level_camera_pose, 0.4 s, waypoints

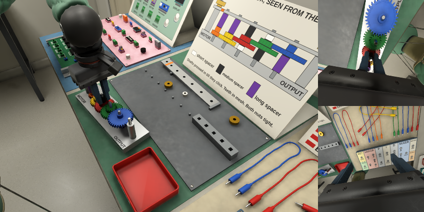R 227 202 84, 0 100 0, 51 0 -86, 110. L -178 421 475, 0 100 0, -76 0 -65, 14. Camera 485, -3 70 72, 100 4 0
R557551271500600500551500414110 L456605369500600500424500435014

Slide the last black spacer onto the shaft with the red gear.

L456606369500600501424500435028
